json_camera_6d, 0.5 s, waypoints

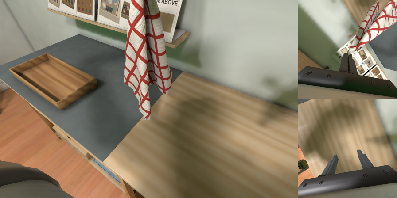R 353 52 310, -15 43 89, 70 -59 40, 60. L -15 -255 226, 43 -12 89, -85 26 45, 2. Base. Head 24 46. Camera 1271, 0 -69 -72
{"right": {"position": [0.353, 0.052, 0.310], "rotation": [-0.695, -0.686, 0.215, 0.702, -0.586, 0.404], "gripper": 0.060}, "left": {"position": [-0.015, -0.255, 0.226], "rotation": [0.285, 0.958, -0.015, -0.854, 0.261, 0.450], "gripper": 0.002}, "base": [0.000, 0.000, 0.000], "head": [0.418, 0.803]}

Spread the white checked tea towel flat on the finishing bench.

{"right": {"position": [0.353, 0.053, 0.310], "rotation": [-0.696, -0.686, 0.215, 0.702, -0.586, 0.404], "gripper": 0.060}, "left": {"position": [-0.023, -0.304, 0.157], "rotation": [0.416, 0.909, -0.024, -0.788, 0.373, 0.490], "gripper": 0.003}, "base": [0.000, 0.000, 0.000], "head": [0.415, 0.804]}
